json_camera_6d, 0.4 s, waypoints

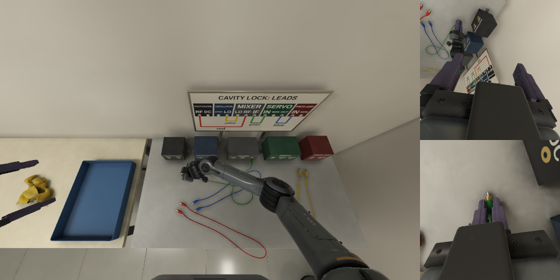R -154 206 850, -45 29 84, 24 -87 43, 13. L -430 109 350, 28 -14 95, -40 -92 -2, 94. Base. Head 0 64. Camera 872, 0 -44 -90
{"right": {"position": [-0.154, 0.206, 0.850], "rotation": [-0.860, -0.391, -0.327, 0.236, -0.874, 0.425], "gripper": 0.013}, "left": {"position": [-0.430, 0.109, 0.350], "rotation": [-0.873, 0.372, 0.316, -0.398, -0.917, -0.018], "gripper": 0.094}, "base": [0.000, 0.000, 0.000], "head": [0.000, 1.118]}

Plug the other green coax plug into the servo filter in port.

{"right": {"position": [-0.125, 0.186, 0.810], "rotation": [-0.838, -0.460, -0.294, 0.321, -0.851, 0.416], "gripper": 0.000}, "left": {"position": [-0.430, 0.109, 0.350], "rotation": [-0.873, 0.372, 0.315, -0.398, -0.917, -0.018], "gripper": 0.094}, "base": [0.000, 0.000, 0.000], "head": [0.002, 1.118]}
